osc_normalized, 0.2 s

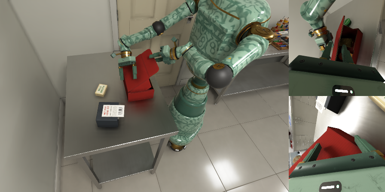R 571 1 113, 10 70 -70, 52 -64 -57, 108. L 415 -17 216, 65 -55 -53, -61 3 -79, 32. Base. Camera 750 699 809, -25 -59 -77, -95 32 7

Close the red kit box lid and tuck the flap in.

[0.000, 0.000, 0.000, 0.000, 0.000, 0.000, -0.96, 0.000, 0.000, 0.000, 0.000, 0.000, 0.000, 0.93, 0.000, 0.000, 0.000]
